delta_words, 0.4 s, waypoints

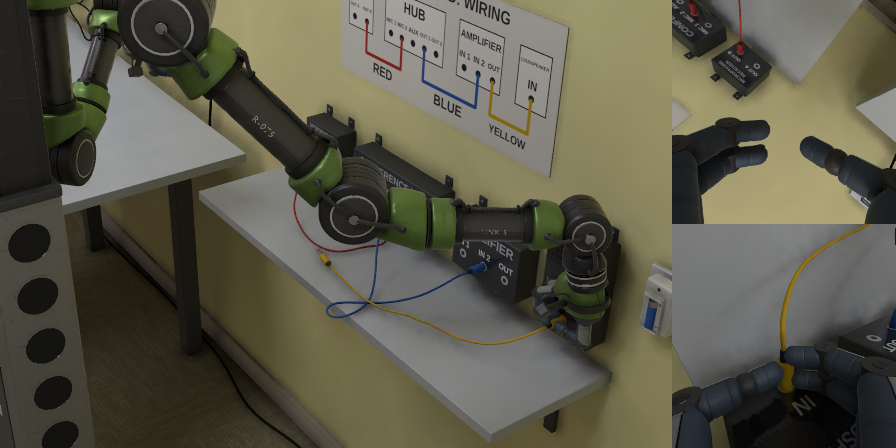R 366 995 1390, -20 85 49, -51 -52 69, 3, tips 0 -9 125, 12 9 129, -12 12 131. L -295 814 2015, 72 66 23, -66 53 54, 24, tips 0 22 129, 12 -20 131, -12 -20 131. Base. Camera 1070, 1 50 86, 100 -1 0

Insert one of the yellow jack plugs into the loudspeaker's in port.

R up 1 tipaway 0 open 24t500486504i500511501m500508499 L right 0 tipaway 0t500500500i500500500m500501500 B500500500
